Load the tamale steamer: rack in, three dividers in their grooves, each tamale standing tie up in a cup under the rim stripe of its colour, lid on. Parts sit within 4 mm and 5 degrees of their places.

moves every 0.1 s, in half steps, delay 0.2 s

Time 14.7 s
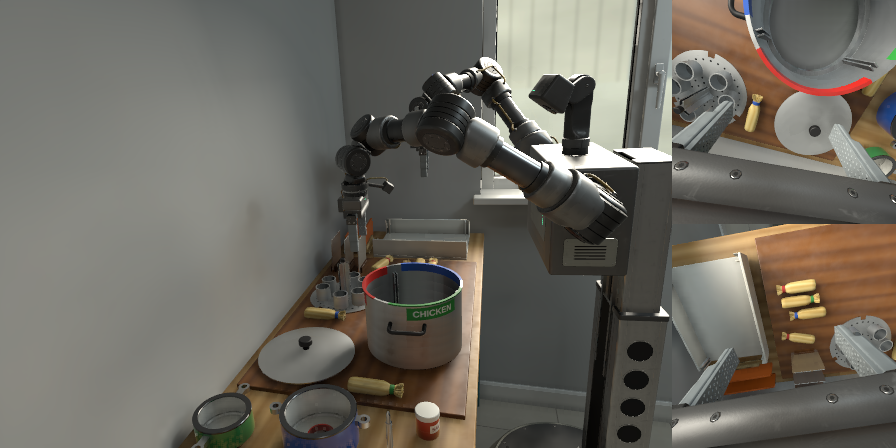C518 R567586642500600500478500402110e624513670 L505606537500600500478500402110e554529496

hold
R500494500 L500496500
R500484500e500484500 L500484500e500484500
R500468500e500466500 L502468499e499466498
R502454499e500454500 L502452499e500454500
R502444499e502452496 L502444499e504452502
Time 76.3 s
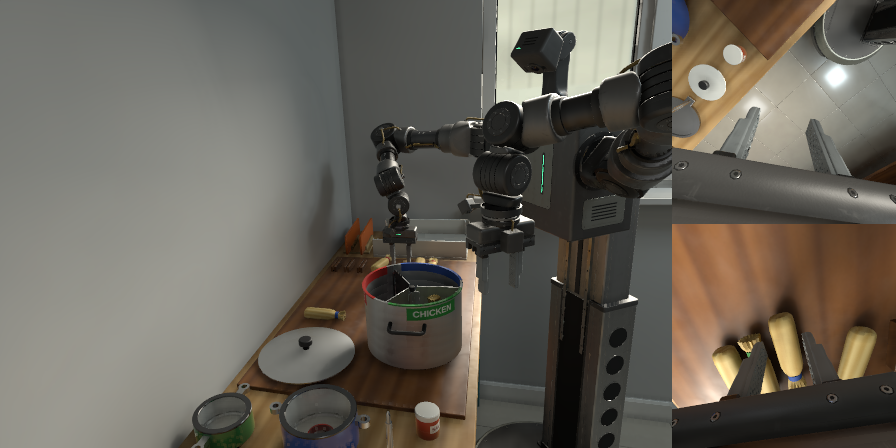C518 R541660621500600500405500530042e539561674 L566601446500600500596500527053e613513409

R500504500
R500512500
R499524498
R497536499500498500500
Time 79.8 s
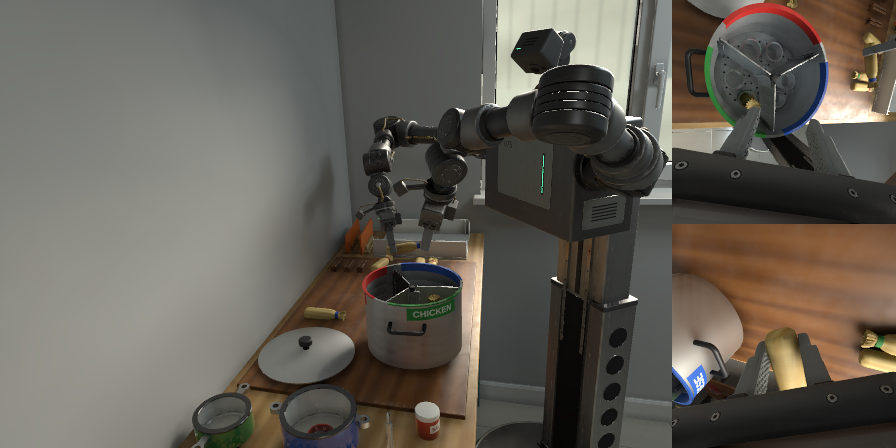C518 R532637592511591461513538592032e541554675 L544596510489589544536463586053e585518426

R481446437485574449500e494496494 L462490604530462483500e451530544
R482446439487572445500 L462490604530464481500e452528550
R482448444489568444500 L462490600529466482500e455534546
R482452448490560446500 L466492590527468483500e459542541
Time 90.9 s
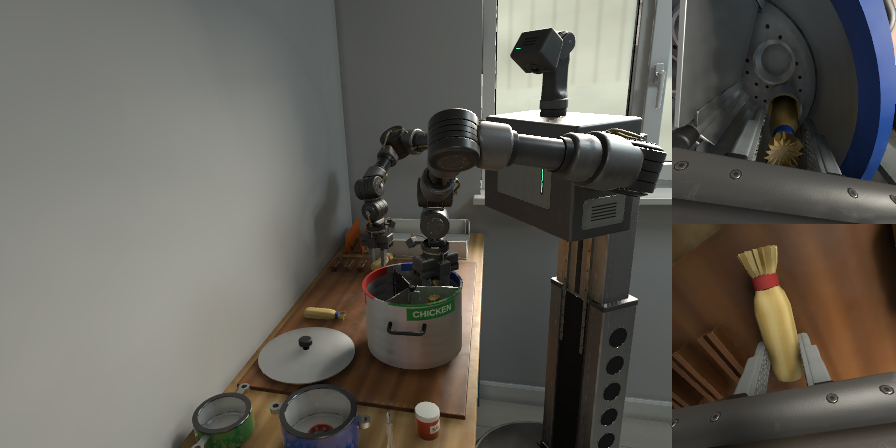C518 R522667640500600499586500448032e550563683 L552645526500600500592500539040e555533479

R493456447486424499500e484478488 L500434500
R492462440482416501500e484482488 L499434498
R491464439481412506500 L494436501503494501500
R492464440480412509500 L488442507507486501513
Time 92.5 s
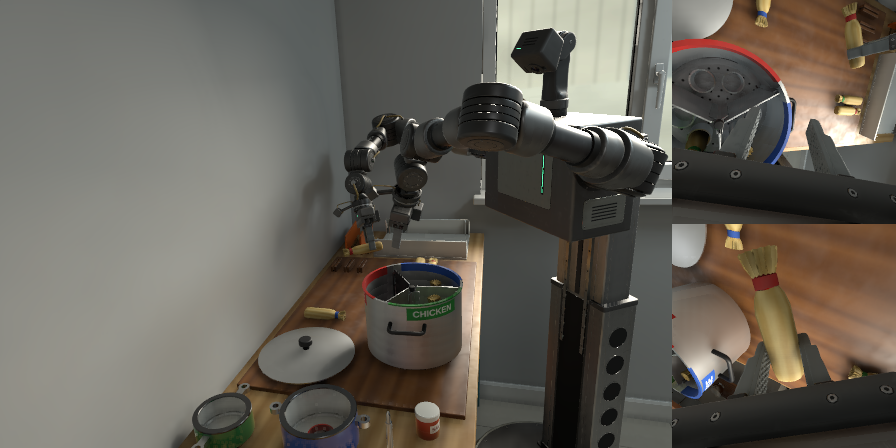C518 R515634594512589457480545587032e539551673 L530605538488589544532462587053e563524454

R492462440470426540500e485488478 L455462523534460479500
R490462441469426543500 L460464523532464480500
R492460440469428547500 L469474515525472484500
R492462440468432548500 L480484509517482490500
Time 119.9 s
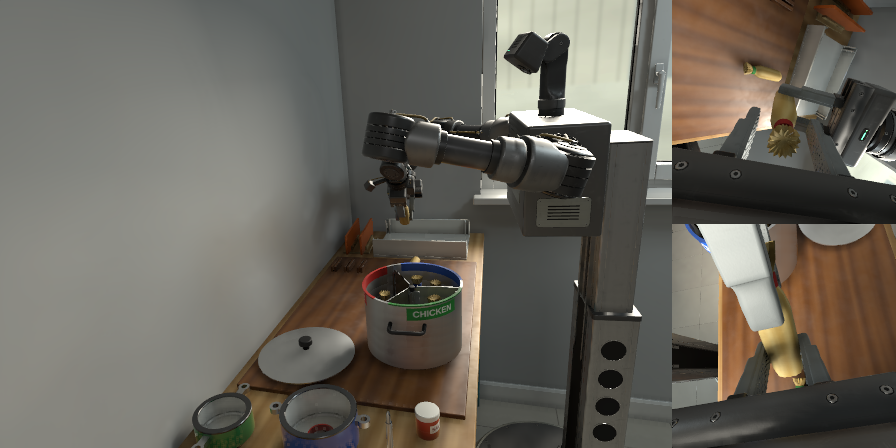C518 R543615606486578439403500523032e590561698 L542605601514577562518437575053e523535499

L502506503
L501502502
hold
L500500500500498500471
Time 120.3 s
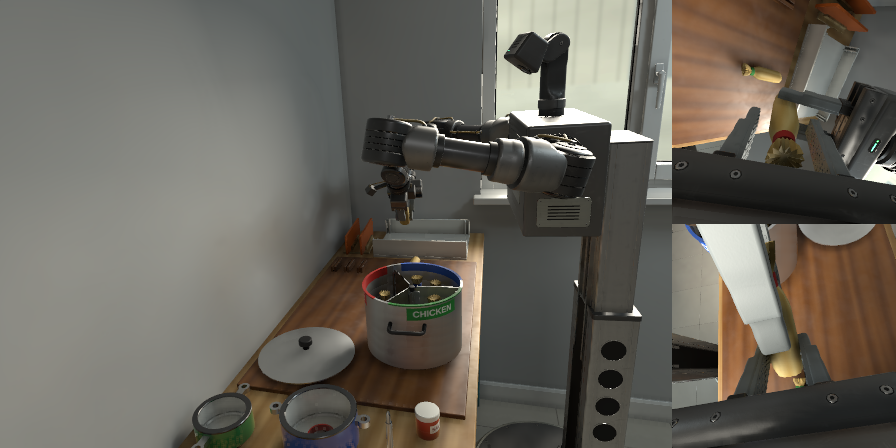C518 R543615606486578439403500523032e590561698 L543607603514577562518437575053e523536500

hold
hold
hold
hold
hold
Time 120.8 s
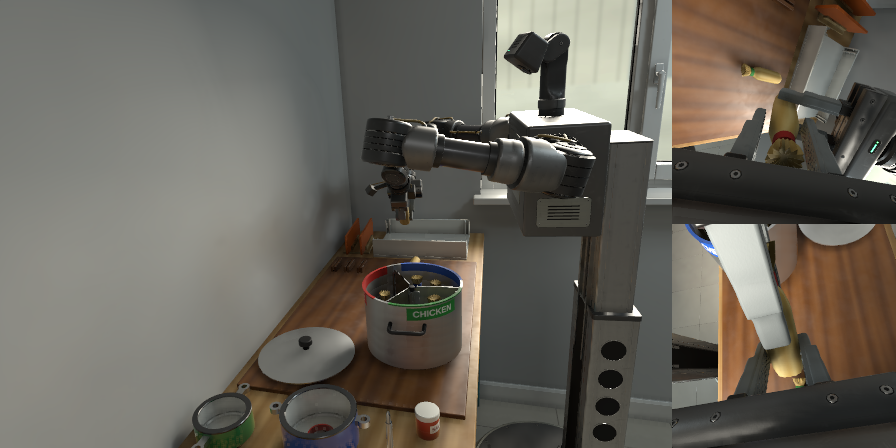C518 R543615606486578439403500523032e590561698 L543607603514577562517437575029e523537500

hold
hold
R502500499500500500522
hold
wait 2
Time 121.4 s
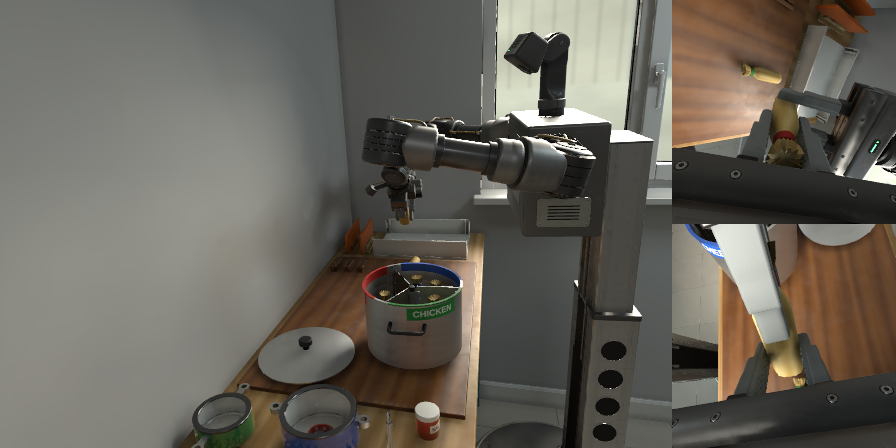C518 R543615606486578439403500523041e590561698 L543607603514577562517437575028e523537500

hold
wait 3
R501490506 L496498484494494497500e503484494
R504480516e512480509 L488496463486484492500e506474485
R509474532506500499500 L476494433475470484500e509462472
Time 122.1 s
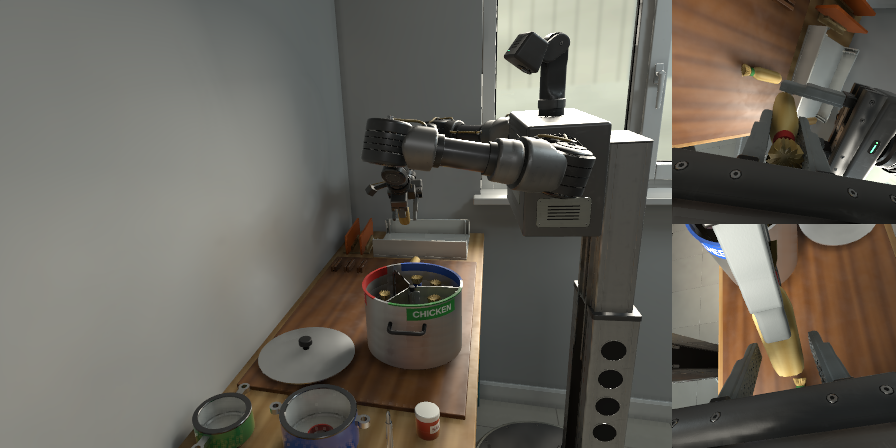C518 R544615606486578439403500523055e590561698 L543607603514577562517437575027e523537500

R513480543516500496500 L470494407465458478500e513456465
R518512552530502492500 L467494388460450479500e516450459
R524548555541504488500 L464494380460448481500
R526578554545506486500 L464496380463450487500
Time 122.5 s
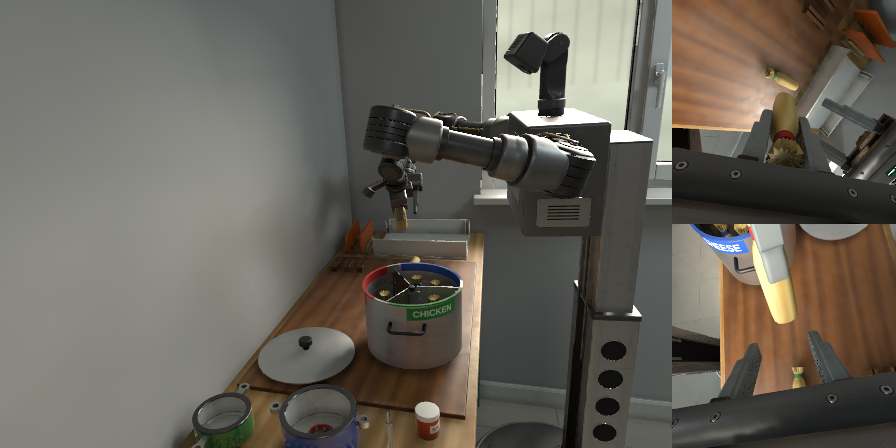C518 R545611612487581443403500523055e593555700 L538607590511586550495450586027e525529495

R527594551541506488500 L466500379465450490500
R529602551536504491500e468506477 L466502379466452492500e519470460
R529602548530502492500e474510478 L469504380468454495500e520472461
R531596547528502493500e475524480 L473504382469454499500e516478463
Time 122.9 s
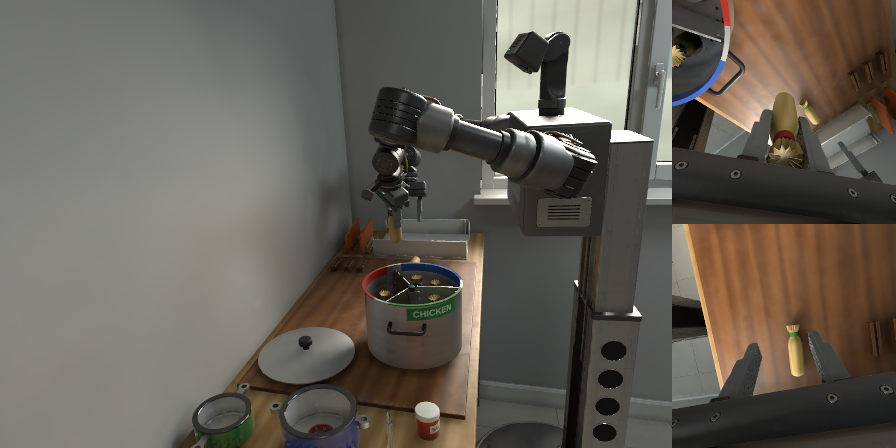C518 R550625624493595469404502527055e587554696 L531606565506596529458476587027e528521485

R531596542527504494500e473526476 L474508384470454501500e513486463
R525590536523504496500e474528478 L476514401475462500500e508496473
R519580530519502496500 L479520422480472502500e503504480
R512558521512500498500 L486520455489484501500e500506491
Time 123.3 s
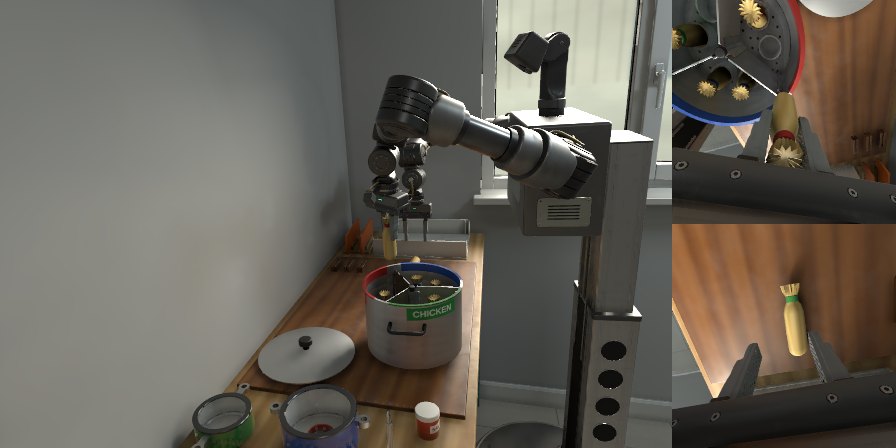C518 R557649634498600492404501529055e580559691 L524607538501600506427496569027e532517475

R506536510506500499500 L495516482496494500500
R504514502 L501508497498498501500
R503504501
hold
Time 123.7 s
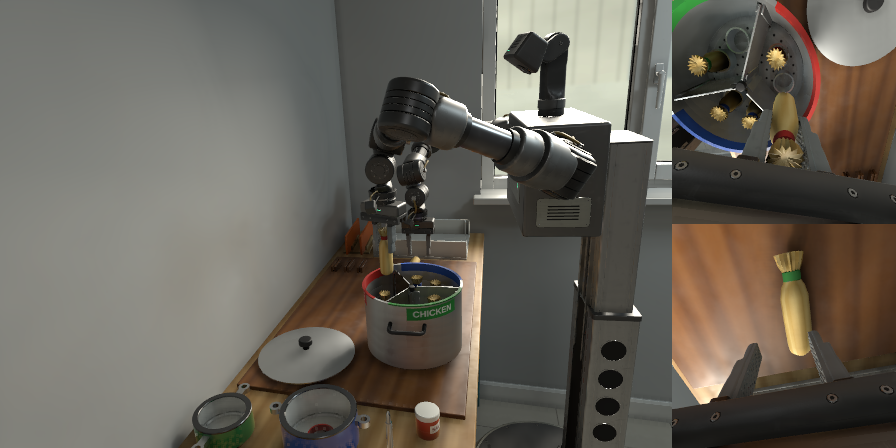C518 R559660638500600500405500530055e579564689 L521611530500600500421500561027e531518473

hold
hold
hold
R494492501500502500500
R487486505500506500500
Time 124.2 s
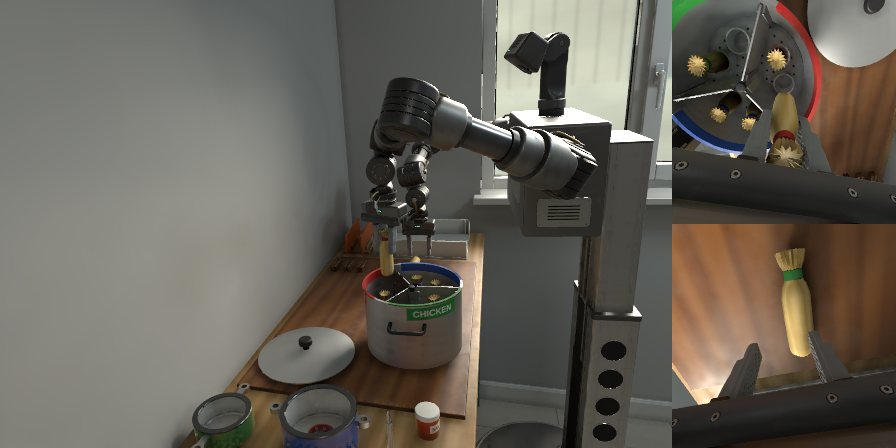C518 R560660638500600500405500530055e579565689 L521611530500600500421500561027e531518474

R479488507500508500500
R479494507500508500500
R482502505
R493508504500502500500
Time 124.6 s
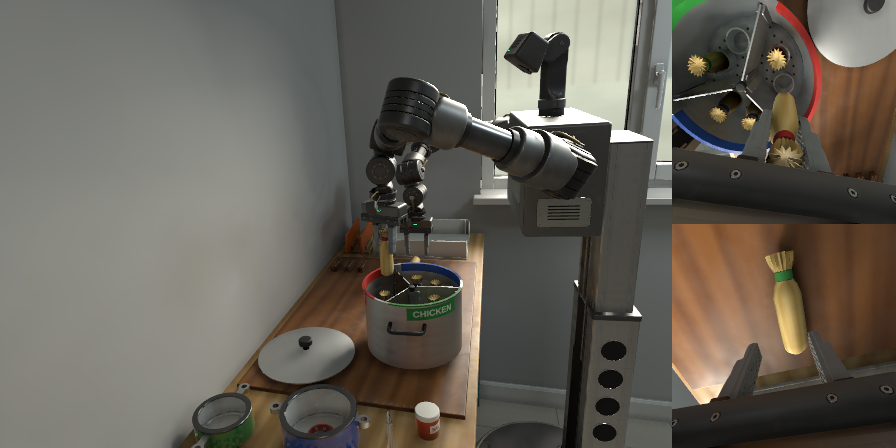C518 R556658639500600500406500534055e579563689 L521611530499600500421500561027e531518474

R498508501
hold
hold
hold
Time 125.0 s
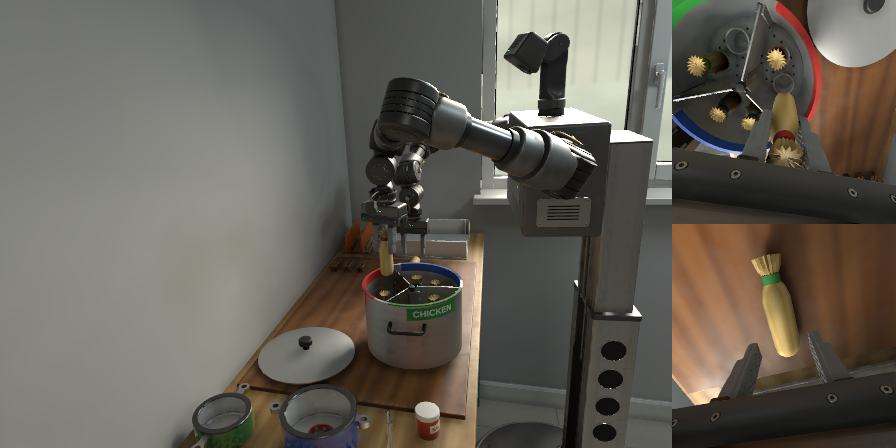C518 R555659640500600500406500535055e578564689 L521611530500600500421500561027e531518474

R500504500
R501512502 L500502500
R501524502 L500508500
R500536500 L499518498
R499544498 L499540498
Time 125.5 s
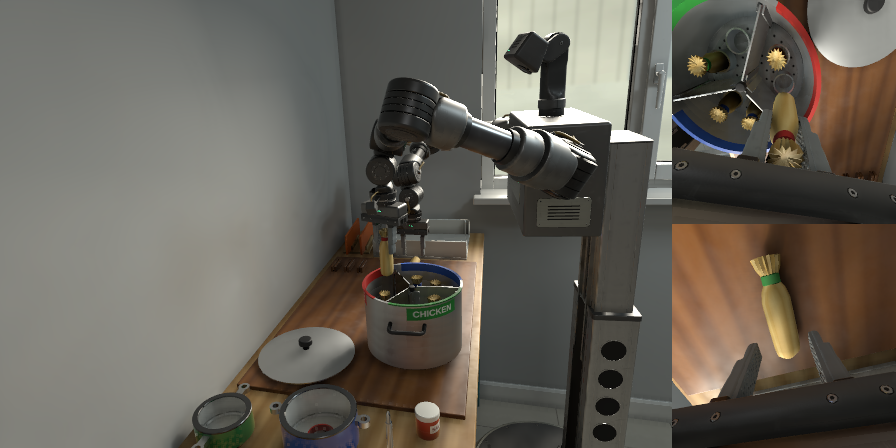C518 R555661640500600500406500535055e578566689 L521612530499600500421500561027e531519474

R500544500 L500562500
R500532500 L498574501
R500518500 L498578501
R500508500 L502576499e482550517
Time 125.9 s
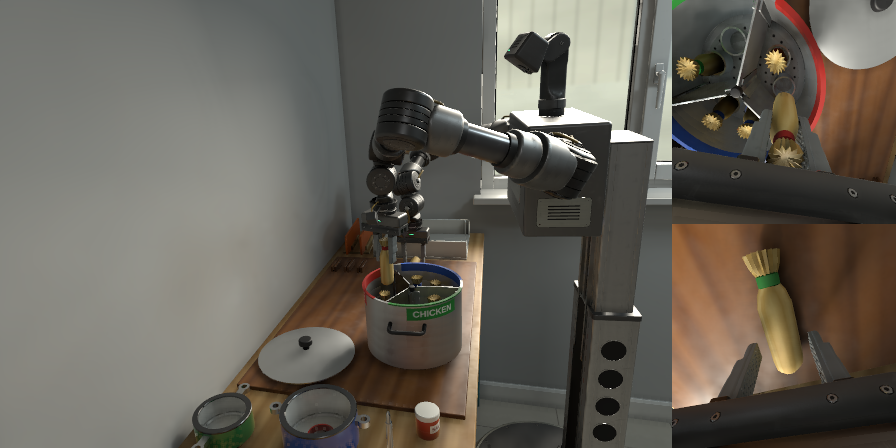C518 R555669640500600500406500535055e578571688 L521620529500600499421500561027e529524475

L502570499
L502564499
L502558499
L500548500
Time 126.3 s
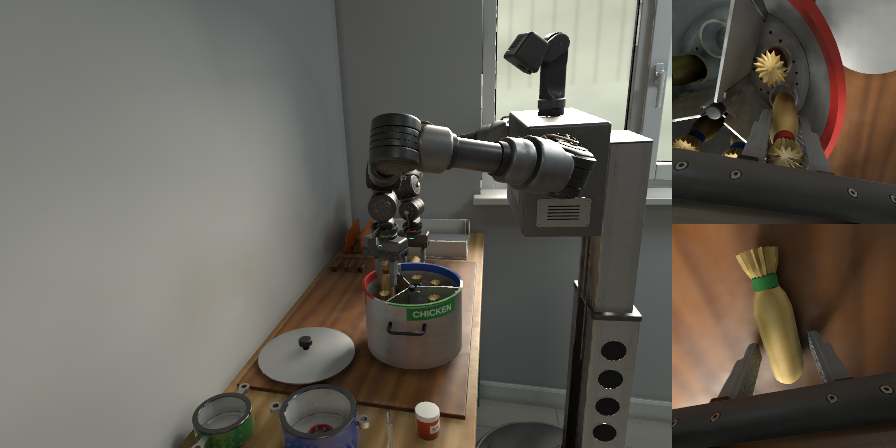C518 R555672640500600500406500535055e578572687 L521636529500600499421500561027e524535477

L500538500
L501524502
L503514501
L500506500
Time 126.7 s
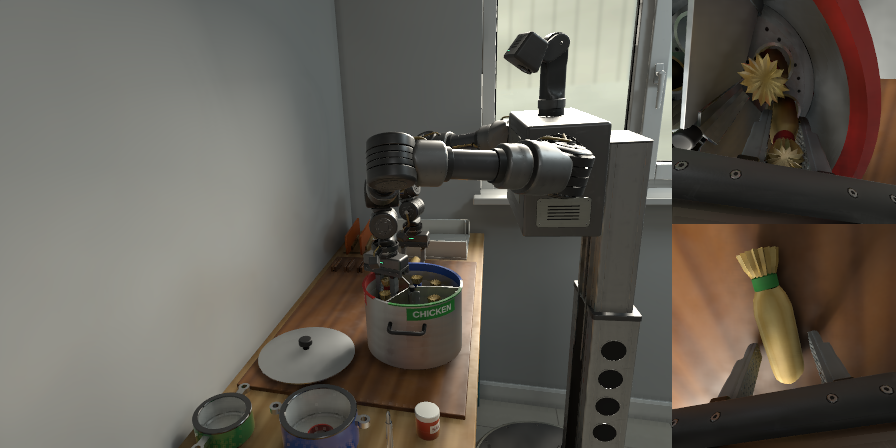C518 R555672640500600500406500535055e578572687 L521647529500600499421500561027e522545479

hold
hold
hold
R500500500500500500475 L500500500498500501514
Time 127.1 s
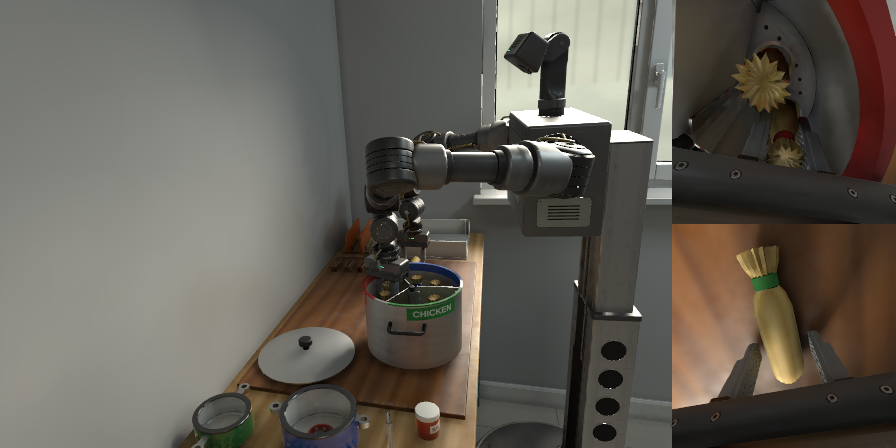C518 R555672640500600500406500535055e578572687 L521649529500600500421500561027e522545479

hold
L500500500500500500500
hold
hold
hold
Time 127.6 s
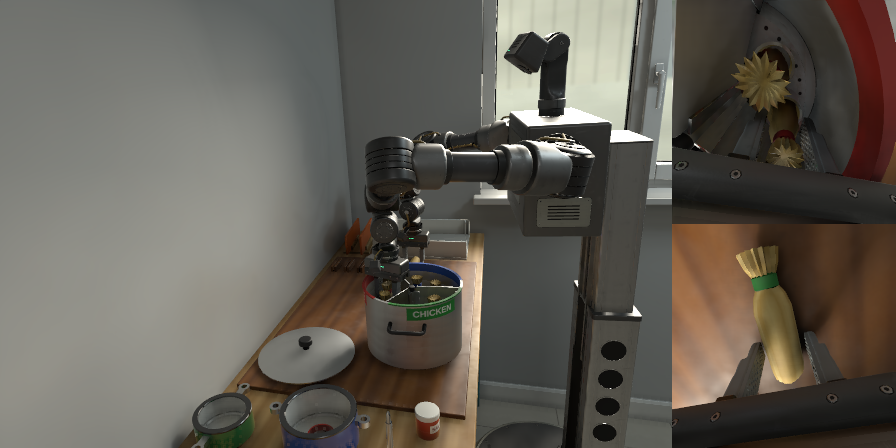C518 R555672640500600500406500535040e578572687 L521649529499600499421500561041e522545479

hold
hold
hold
hold
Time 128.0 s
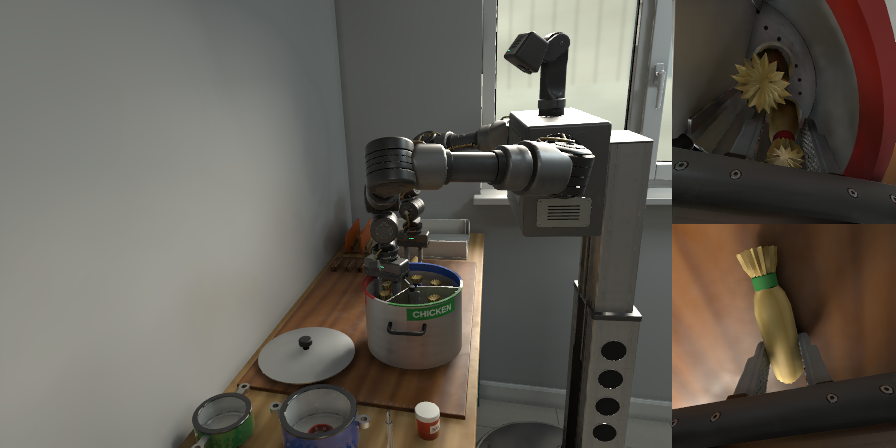C518 R555672640500600500406500535033e578572687 L521649529499600499421500561041e522545479

R502492499 L502494499
R502482499 L502488499
R498464492498500501500 L500476500
R495450480496500500500 L500464500
R488442454489498501500 L500450500e509458495
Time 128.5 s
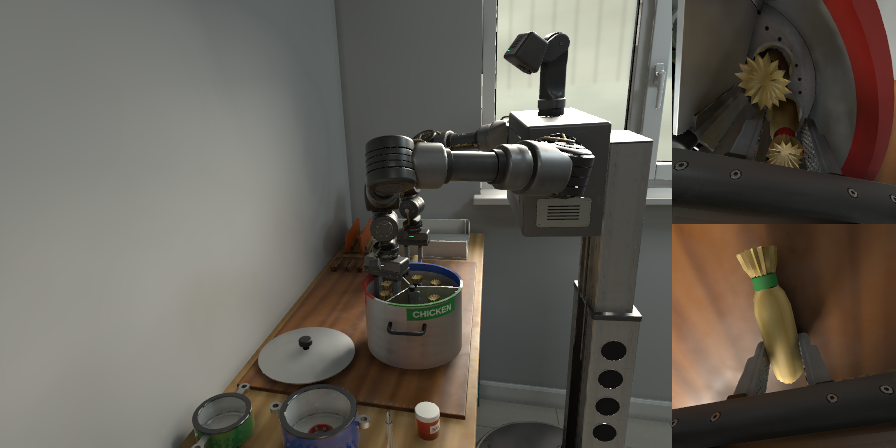C518 R554668639500600500406500535033e578570688 L521646529499600499421500561041e522544479

R481442430486498503500 L502442499e511450496
R477446410482498505500 L500434500
R475450399478496506500e472480470 L500432500
R473450396476496507500 L502434499503506498500
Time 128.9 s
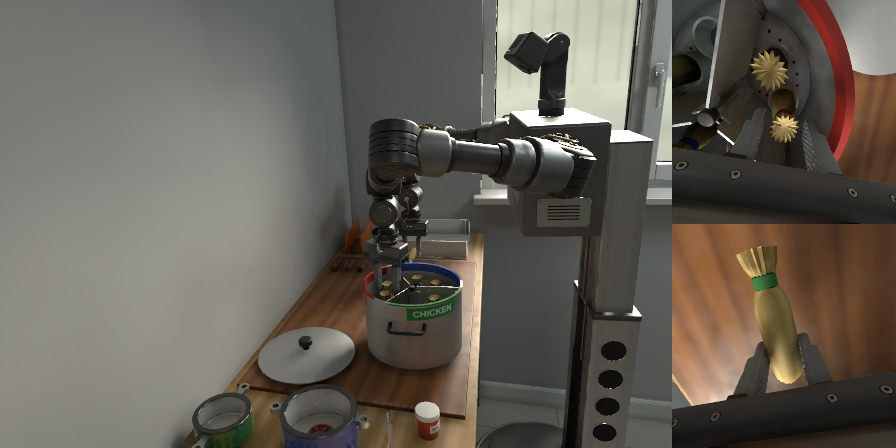C518 R551656626497599490406501534033e574564685 L521634529499600499421500561041e525534477

R473450396476496507500 L502440496508512498513
R474452397478496506500 L502446495517524497500
R474452397478496506500 L503452494524536498500
R473450396476496507500 L504456491531544498500
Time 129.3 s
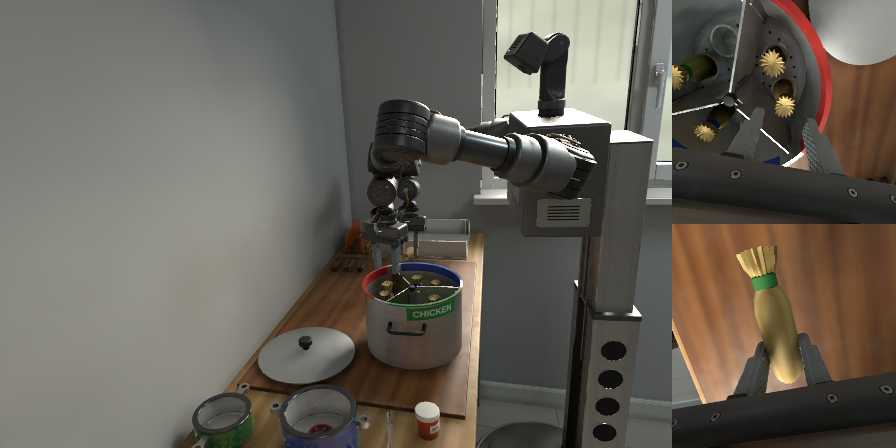C518 R545646604494596474405502531033e568562677 L521621529501600506427497568054e529527470

R473450396476496507500 L504456491535548501500
R471448397476496507500e475494459 L504456491536548503500e539508411
R472448398476496507500e473494456 L505456493536548507500
R473450400477496508500e474496455 L505456493537546509500
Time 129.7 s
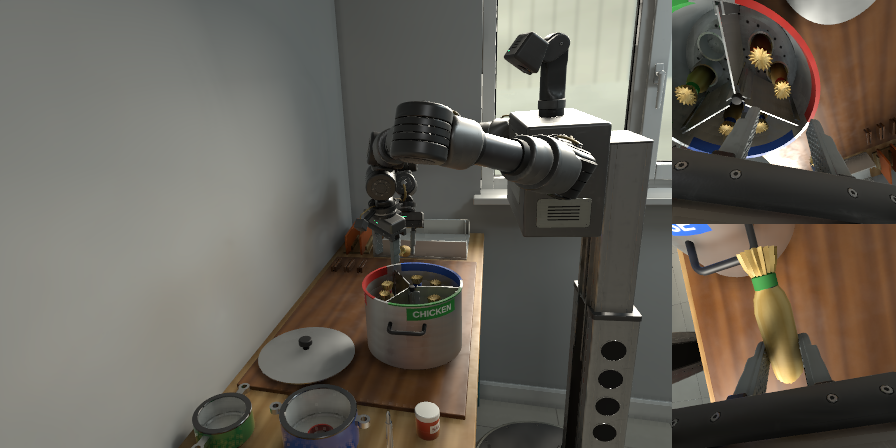C518 R539635582491590458404503528033e563561669 L522612527506596528453478585054e536527451

R475450399477498508500 L506454490536544512500
R472448398477498508500 L504452491538544515500
R473450400477496508500 L506456490538542518500
R474450402479496507500 L504458491539538520500
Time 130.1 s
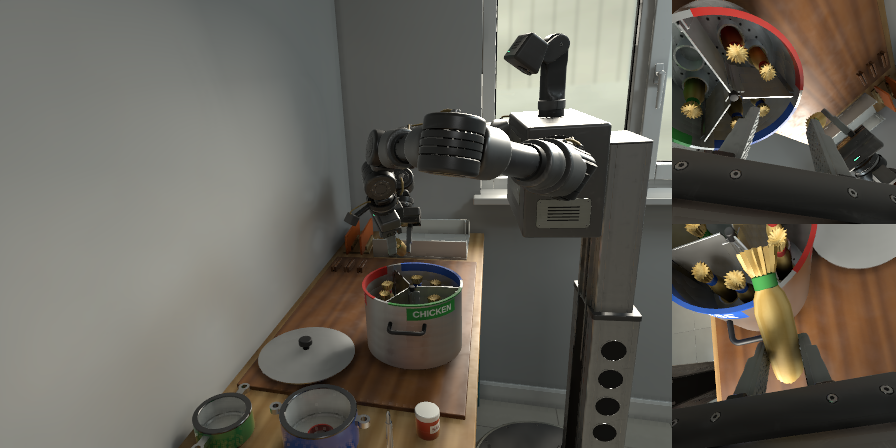C518 R534626563487583445403502525033e559560662 L523603526510587548481455587054e543531439

R478454412481498506500 L504460491536534519500
R484466435485500506500 L503470494527524515500
R489478460489500504500 L501480497517514509500
R496488484 L501490502507508505500
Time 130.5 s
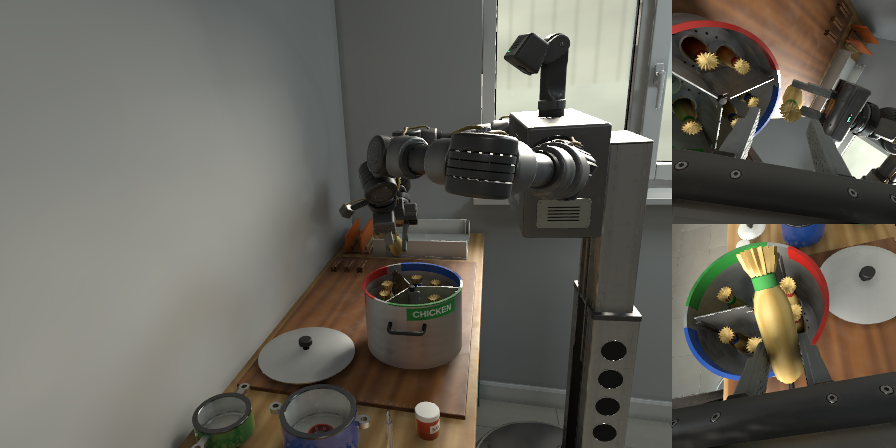C518 R529616543485573434403501523033e554562651 L524595523515574566511433573054e552537427

hold
hold
R500500500
hold
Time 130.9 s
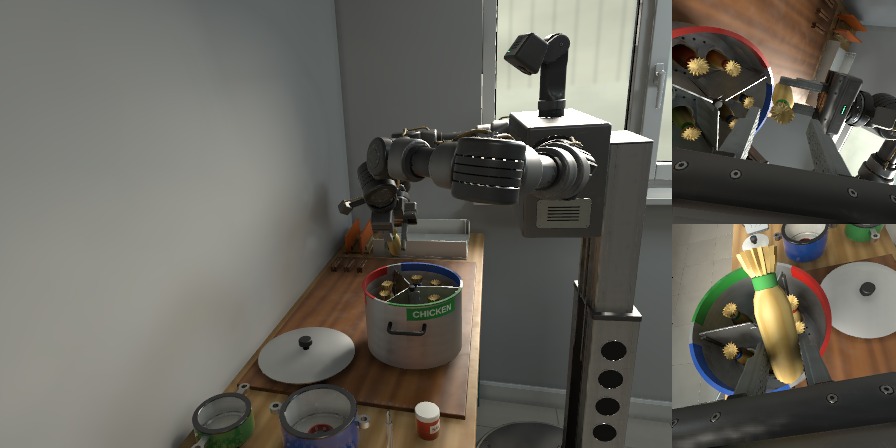C518 R528614540484571431403500523033e553562648 L524593523516571569517429569054e554539424

L503504501
L503508505
L505520518499500498500e489496509
L509530527
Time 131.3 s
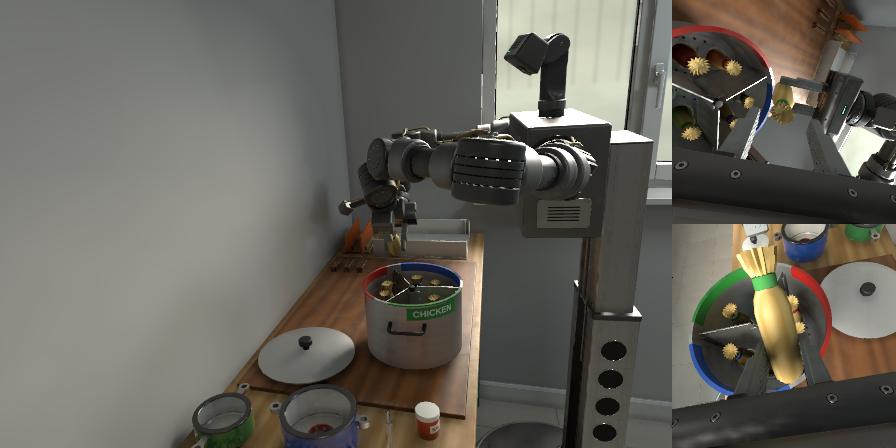C518 R528614540484571431403500523033e553563648 L524594524516571569516429569054e553539424

L509540536
L509544541
L509540541
L510534534
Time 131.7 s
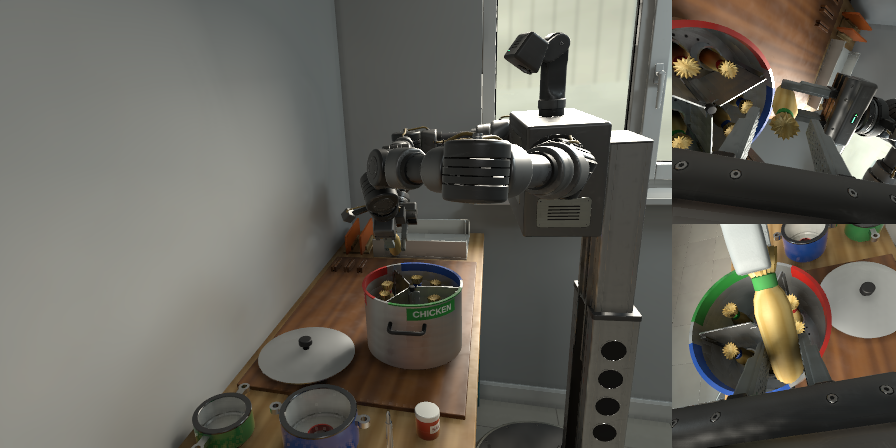C518 R528614540484571431403500523033e553562648 L526602531517571569516430569054e548540429

L507524524
L503514514
L501504506
hold
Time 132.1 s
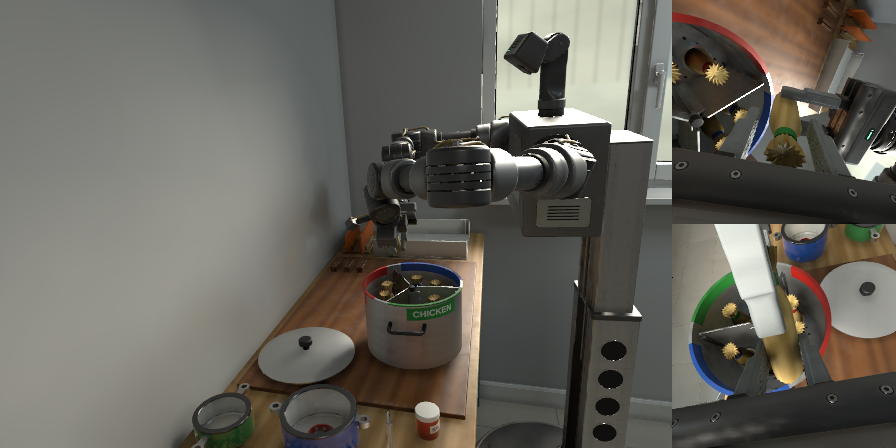C518 R528614540484571431403500523033e553562648 L527607536517571568516430569054e545542432

hold
L502500499500500500470
hold
hold
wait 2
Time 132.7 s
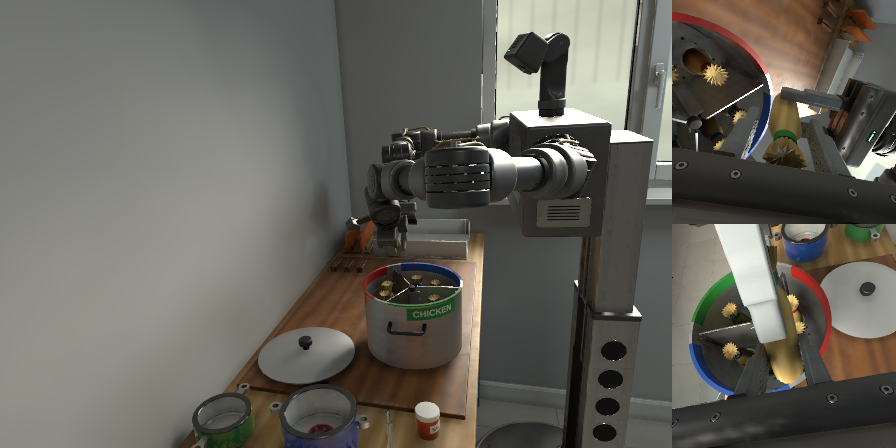C518 R528614540484571431403500523033e553562648 L528607536516571569516429569054e544543433

hold
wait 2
R501498502500500500521
hold
hold
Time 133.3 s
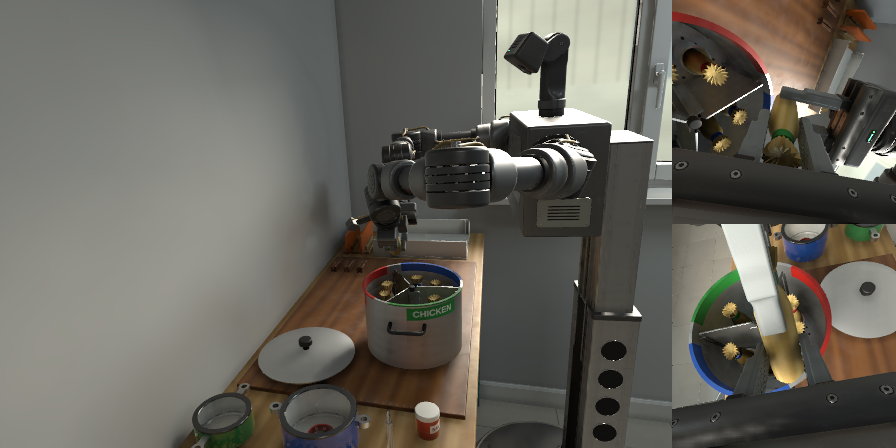C518 R528614540484571431403500523034e553562648 L528607536516571569516429569032e544543433

R500500500 L500500500
hold
hold
hold
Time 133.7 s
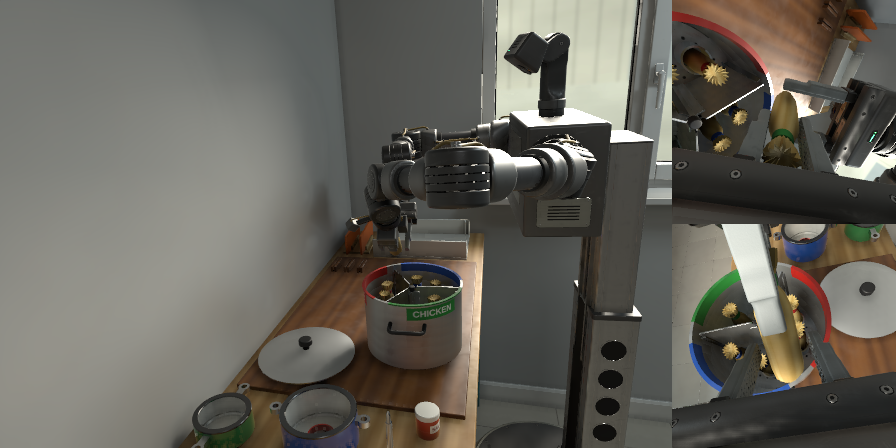C518 R528614540484571431403500523055e553562648 L527607536516571569516430569032e544543433

hold
R502492508 L502500492496498500500
R505482518 L504500482491498500500
R510470538503500501500 L506498467483498503500
R518464556506500499500 L509498451475498505500
R524468576514500497500 L509498442469498506500
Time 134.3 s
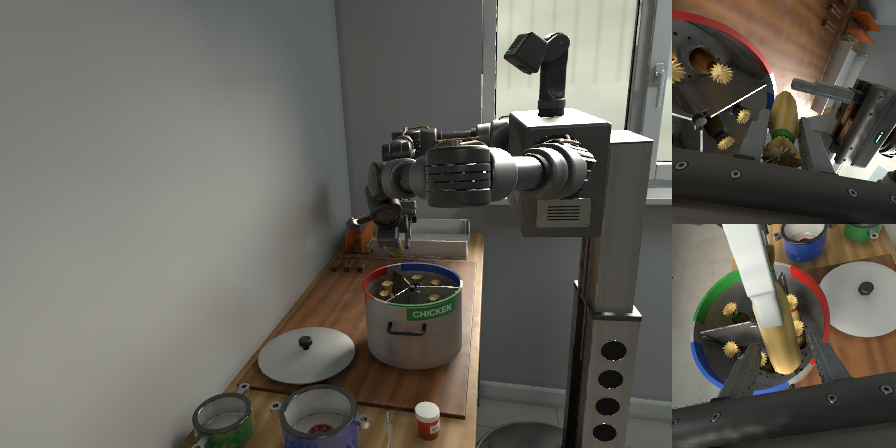C518 R528612541484571431403500523055e554561649 L528607534516573567515432571032e545542432

R531476591522498494500 L508500436464498505500e508452507
R534486600530498492500 L506500433460496506500
R535492607535500492500 L506500433457496508500
R536494608535500492500 L509500435454494508500
